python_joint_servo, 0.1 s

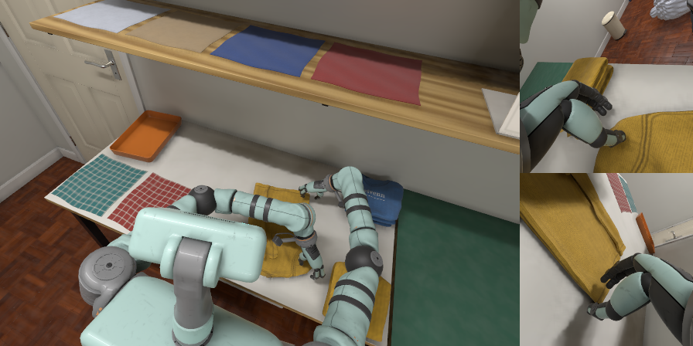R joints 86 32 -45 42 126 -88 -60, 696 -103 833, 24 7 -97, -17 99 3, 37, tips 13 15 105, 18 64 105, 3 64 105. L joints 94 14 -66 83 117 -79 -11, 410 -171 836, 2 5 -100, 44 90 5, 37, tips 13 -14 105, 18 -64 105, 3 -64 105. Torso joints 143. Base. Camera 27 -124 1641, 64 22 -74, 38 -92 5
right.servo_j([1.505, 0.566, -0.789, 0.732, 2.197, -1.543, -1.052])
right.gripper.move(0.037)
right.move_thumb(0.013, 0.015, 0.105)
right.move_index(0.018, 0.064, 0.105)
right.move_middle(0.003, 0.064, 0.105)
left.servo_j([1.640, 0.249, -1.159, 1.447, 2.041, -1.371, -0.198])
left.gripper.move(0.037)
left.move_thumb(0.013, -0.014, 0.105)
left.move_index(0.018, -0.064, 0.105)
left.move_middle(0.003, -0.064, 0.105)
torso.move(0.143)
base.move(0.000, 0.000, 0.000)

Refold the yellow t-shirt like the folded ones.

right.servo_j([1.497, 0.557, -0.787, 0.717, 2.191, -1.535, -1.068])
right.gripper.move(0.036)
right.move_thumb(0.012, 0.015, 0.105)
right.move_index(0.018, 0.064, 0.106)
right.move_middle(0.003, 0.064, 0.106)
left.servo_j([1.632, 0.215, -1.160, 1.400, 2.066, -1.403, -0.271])
left.move_thumb(0.013, -0.015, 0.104)
left.move_index(0.017, -0.064, 0.105)
